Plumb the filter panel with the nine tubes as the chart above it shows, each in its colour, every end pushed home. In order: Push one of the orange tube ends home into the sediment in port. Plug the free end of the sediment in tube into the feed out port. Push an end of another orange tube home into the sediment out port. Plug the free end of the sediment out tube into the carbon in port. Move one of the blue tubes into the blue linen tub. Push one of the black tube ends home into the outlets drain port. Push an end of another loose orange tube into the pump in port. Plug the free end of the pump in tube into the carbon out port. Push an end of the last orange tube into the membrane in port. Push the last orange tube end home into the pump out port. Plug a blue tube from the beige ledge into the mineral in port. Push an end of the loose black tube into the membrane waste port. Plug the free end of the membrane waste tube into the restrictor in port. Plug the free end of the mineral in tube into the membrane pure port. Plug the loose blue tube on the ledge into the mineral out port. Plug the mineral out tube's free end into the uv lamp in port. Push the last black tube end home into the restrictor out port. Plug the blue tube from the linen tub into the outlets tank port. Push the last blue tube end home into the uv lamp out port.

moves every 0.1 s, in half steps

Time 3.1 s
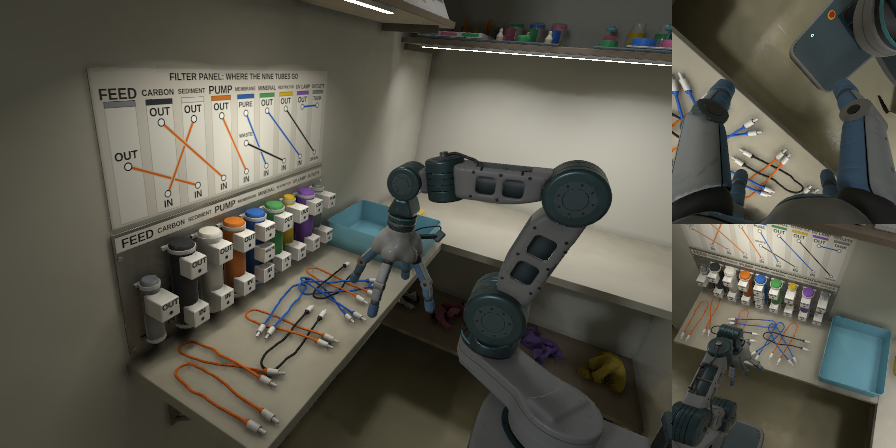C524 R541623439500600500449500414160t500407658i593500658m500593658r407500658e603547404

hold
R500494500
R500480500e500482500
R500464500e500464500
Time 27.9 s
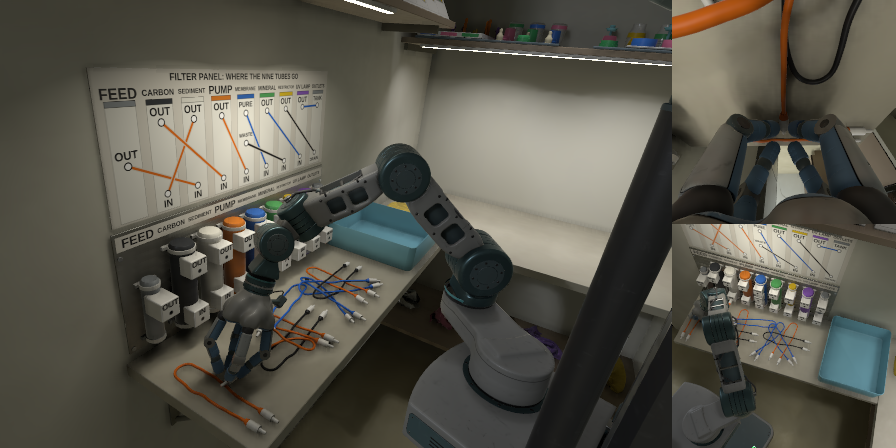C524 R460648399474589461525468409022t500479657i521500658m500521658r479500658e536552433

R500528503
R498520499
R500512500
hold
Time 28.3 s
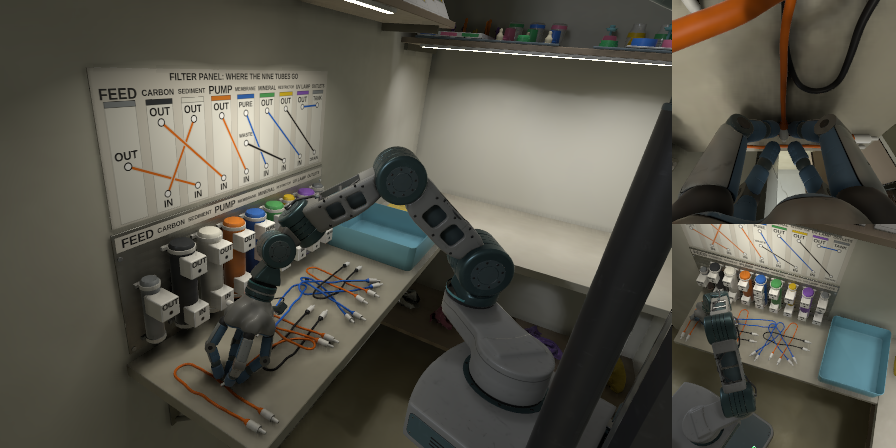C524 R460651399473588460526467409022t500480657i520500657m500521658r479500658e535553434

hold
Rm500495500r505500500
Rt500512494i481500490m500479489r521500489
Rt500526484i462500473m500461472r539500472
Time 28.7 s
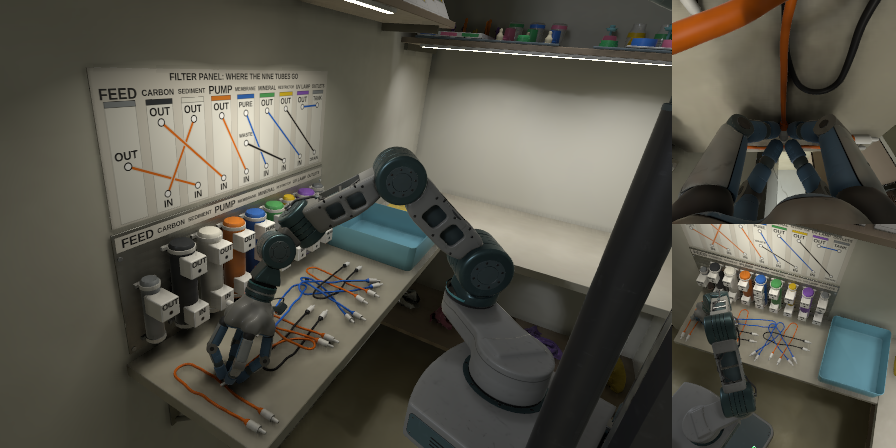C524 R460652399473588460526467409009t500482656i517500656m500510654r490500654e535553434

Rt500534475i452500456m500455457r545500457
Ri454500458m500462463r538500463
Rt500529479i457500461m500464465r537500465
Rt500527482i460500466m500467470r534500470
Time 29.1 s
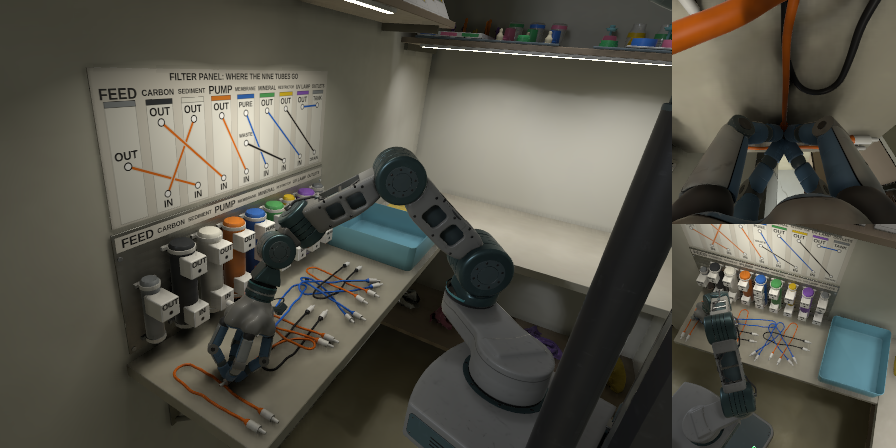C524 R460651399473588460526467409004t500485654i514500654m500508652r492500652e535554434

Rt500530478i457500460m500463464r537500464
hold
hold
R500500500
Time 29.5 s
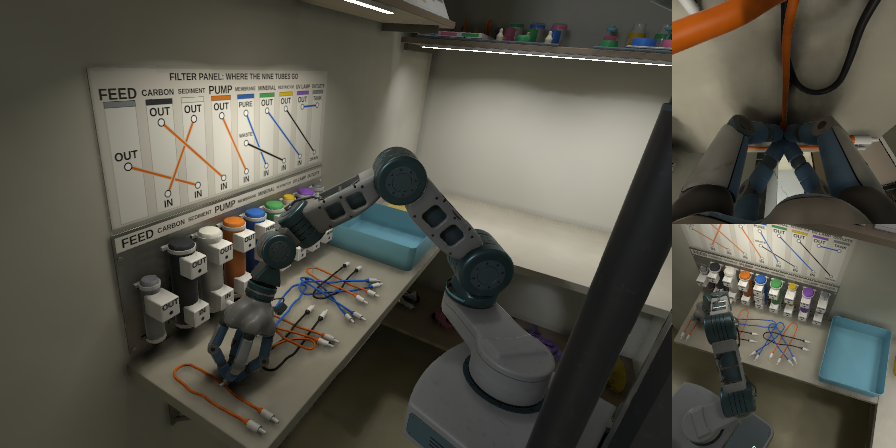C524 R460651399473588460526467409004t500485654i514500654m500508652r492500652e535554434

R500492500
R500474500498502499500t500528480i459500463m500465467r535500467
R497458500500508497500t500524485i464500471m500471475r530500475
R492450501503522492500t500521488i468500476m500474480r526500480
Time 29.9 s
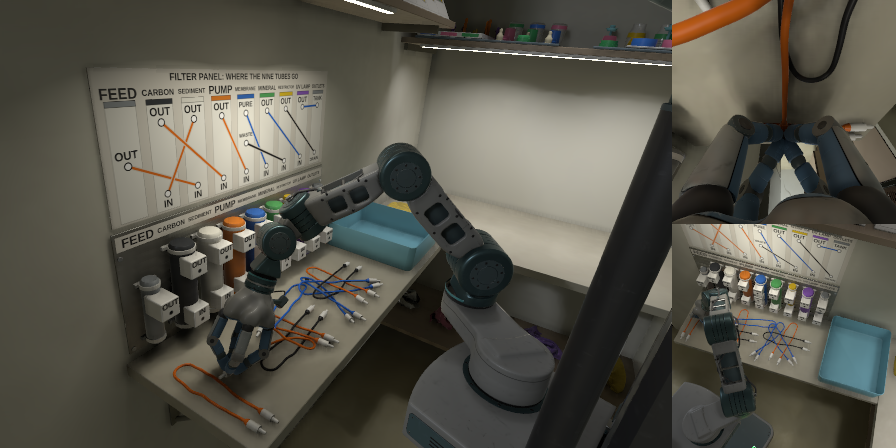C524 R460645400473588461521466408004t500485654i514500654m500508652r492500652e536551434

R483450499506538489500t500516491i474500483m500480486r520500486
R477454497507554488500t500514493i477500486m500483489r517500489
R474460498508564486500t500518490i472500481m500478484r522500484
R473462499507570488500t500521487i467500476m500473479r527500479
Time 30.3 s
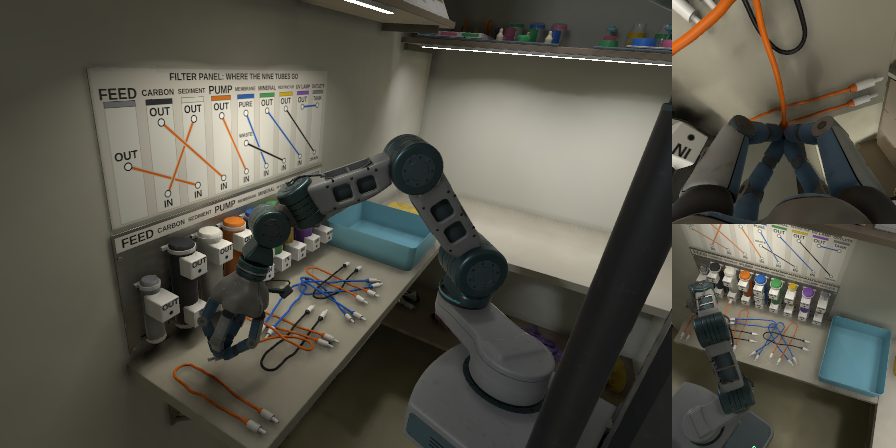C524 R455636400469593478480471407005t500485655i514500655m500509652r491500652e539546428

R470462499507572491500t500524484i463500470m500469474r531500474e498496463
R470462499508570496500t500527481i460500465m500466469r534500469e495498461
R471464498507570501500t500530477i457500459m500463463r537500463
R470464497506572505500m500463464
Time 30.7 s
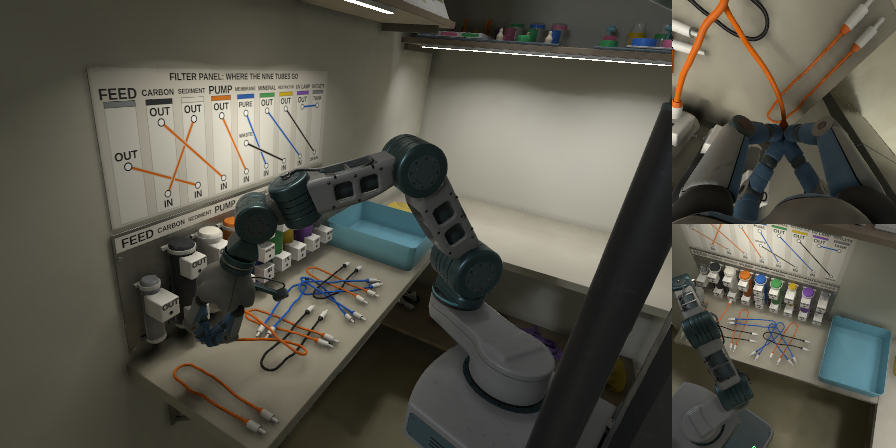C524 R448628400465594499435475428004t500485654i514500655m500508652r492500652e538545420

R470464499505570506500r537500464
R472468501503564510500
R471474505504554511500
R470482509504536508500
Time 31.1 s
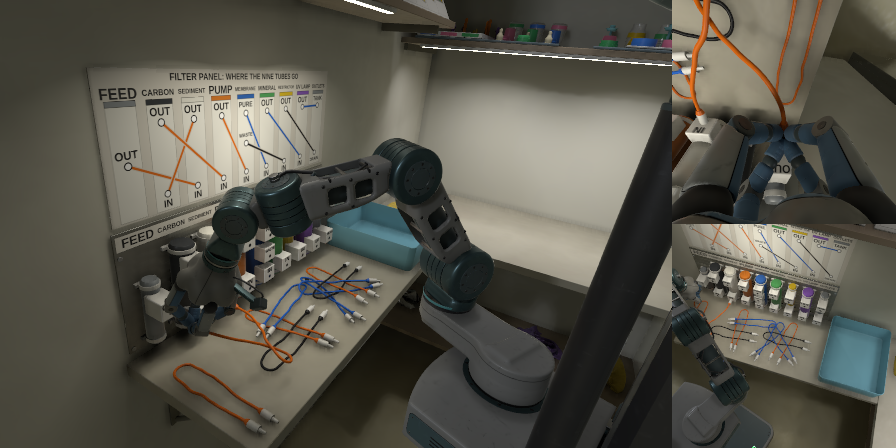C524 R442622401463591516412471461004t500485654i514500655m500508652r492500652e533545412

R470490512502518504500
R475498513502508501500t500528479i459500462m500465467r535500467
R483500509502502501500t500524484i464500471m500470475r530500475
R492500504t500519488i470500478m500477482r524500482
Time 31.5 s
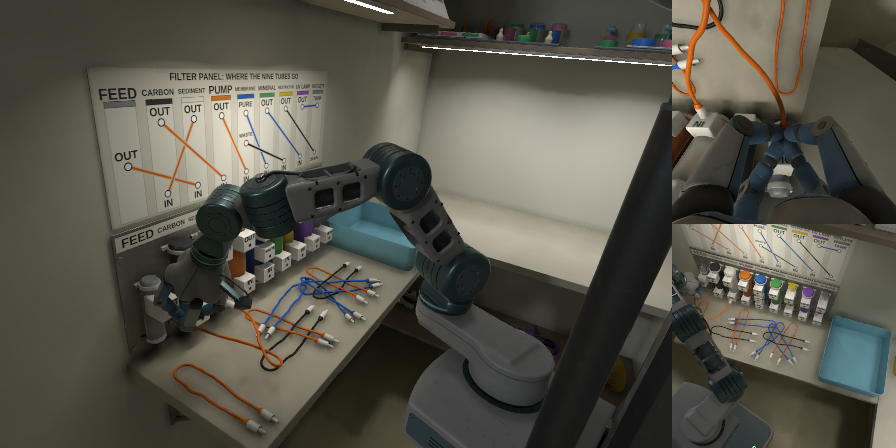C524 R438621403463591519411470466004t500485654i514500655m500508652r492500652e529547409

R496498505t500514492i477500485m500483488r517500488
Rt500512493i479500487m500486490r514500490
Rr515500490
hold
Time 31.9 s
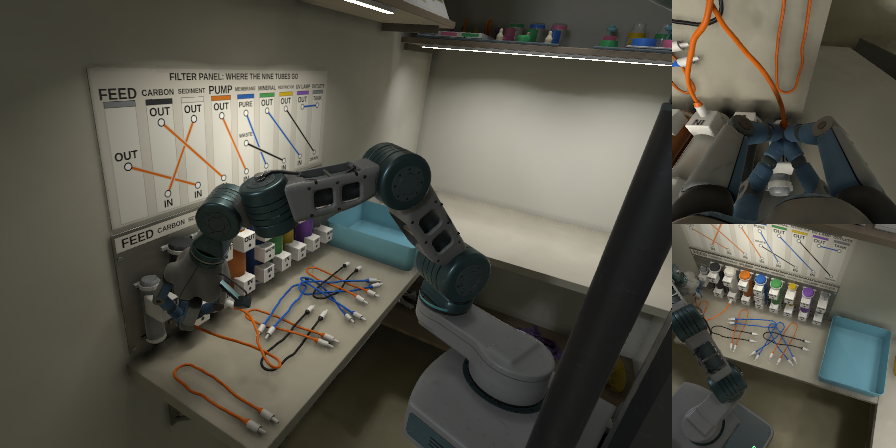C524 R437621404462591519411470466006t500484655i514500655m500509652r491500652e528547410

hold
hold
hold
R500500500
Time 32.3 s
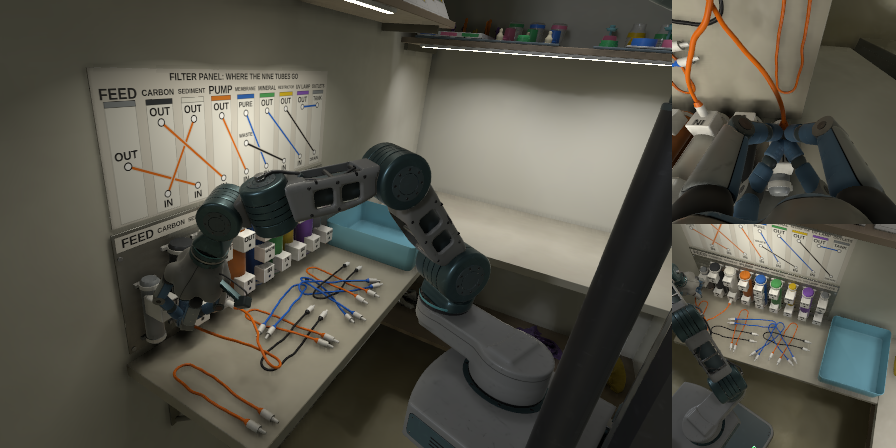C524 R437621404462591519411470466006t500484655i514500655m500509652r491500652e528547410

hold
hold
hold
R499500502498502499500
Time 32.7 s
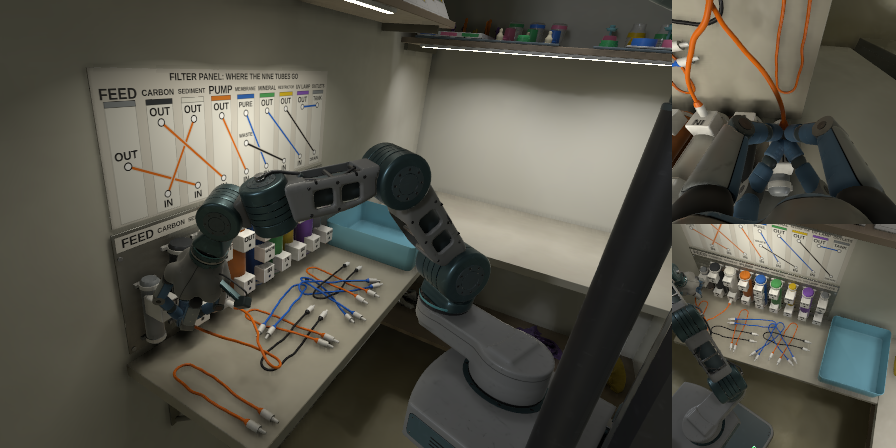C524 R437621404462591519411470466006t500484655i514500655m500509652r491500652e528547410

R496498502498502496500
R492498504498504493500
R491496505496504492500
R489496507496504492500
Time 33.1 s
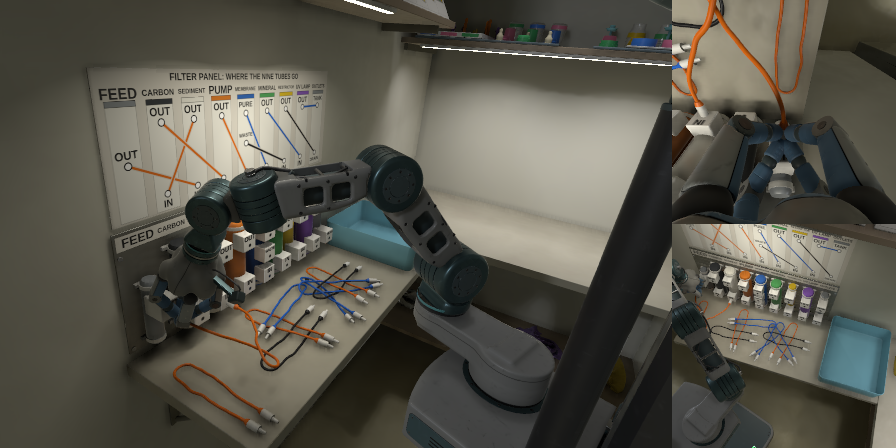C524 R436620405467593518409474469006t500484655i514500655m500509652r491500652e525548409

R491498508
R492500507
R492498507
R492498507
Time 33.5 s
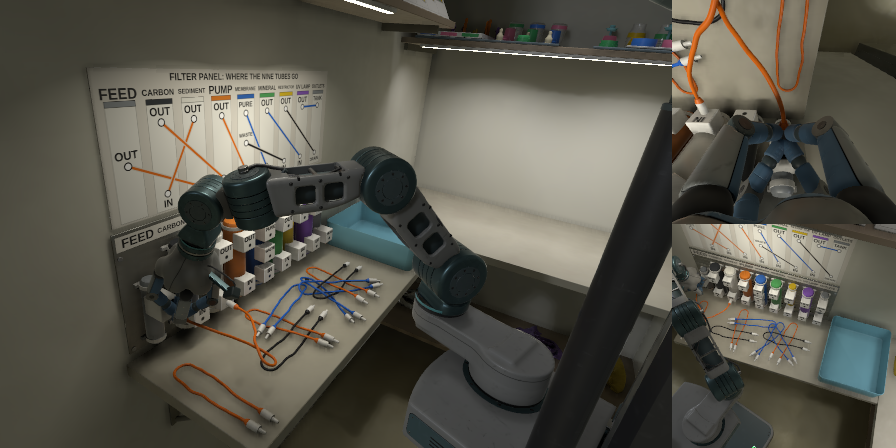C524 R434620406469593517408475469006t500484655i514500655m500509652r491500652e523549409

R494498505
Rt500516491i474500482m500480486r520500486
Rt500520488i469500477m500475481r525500481
Rt500523485i465500473m500471477r529500477
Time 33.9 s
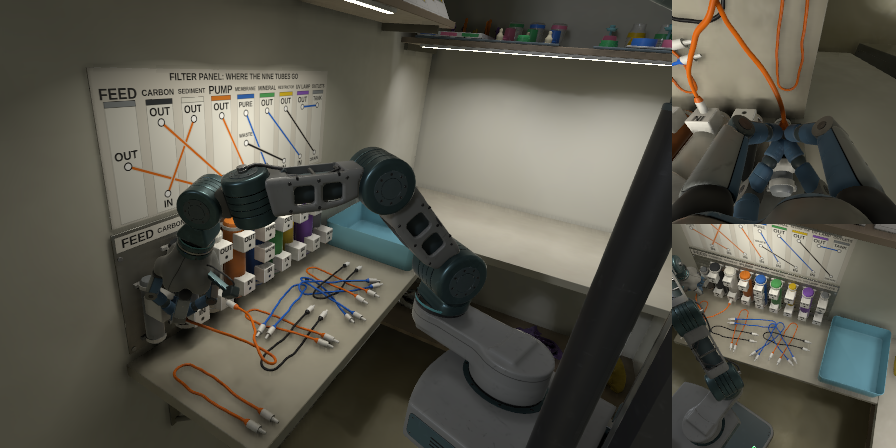C524 R434620406469594517408475469005t500485655i514500655m500509652r491500652e522549409

Rt500526482i461500467m500467472r533500471
Rt500529479i458500462m500464467r536500467
Rt500530477i456500459m500463464r537500464
hold
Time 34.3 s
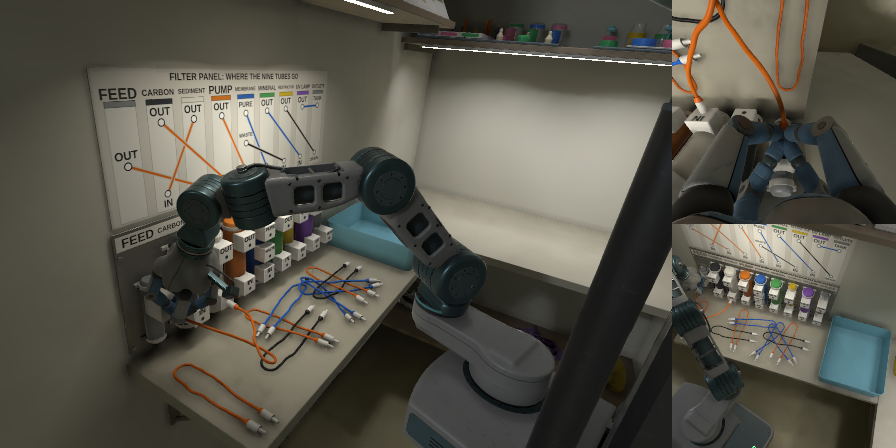C524 R434620406469594517408475469004t500485654i514500655m500508652r492500652e522549409

R496500505500502503500
R498500503507502513500
R498500503515500527500
R499498502520500533500
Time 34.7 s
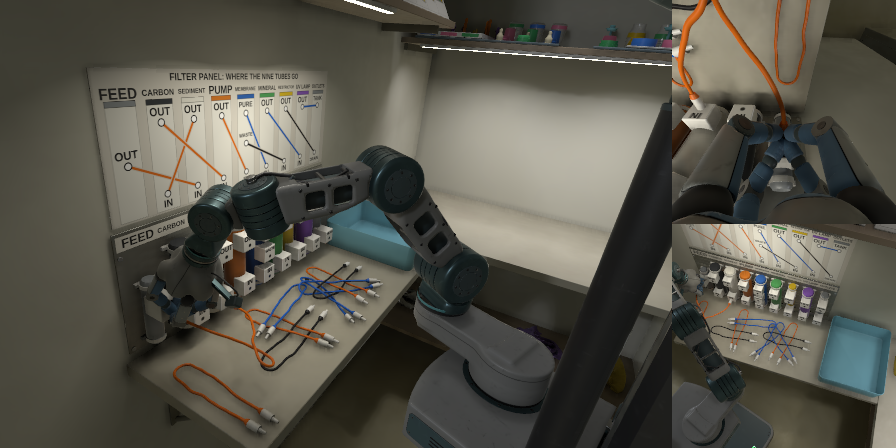C524 R433621406458588523412467467004t500485654i514500655m500508652r492500652e526548408

R500496503520502536500
R498496503522502537500
R498498506522502537500
R495498506522502537500
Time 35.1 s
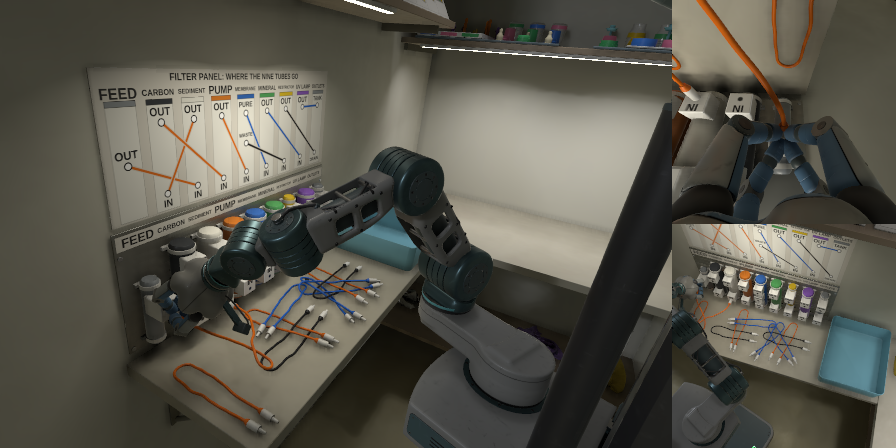C524 R434621406438570536422451461005t500484655i514500655m500508652r492500652e532547405

R495498506520500536500e513520477
R494500508522500537500e510530475
R494500508520502536500e501532470
R488498516513502525500
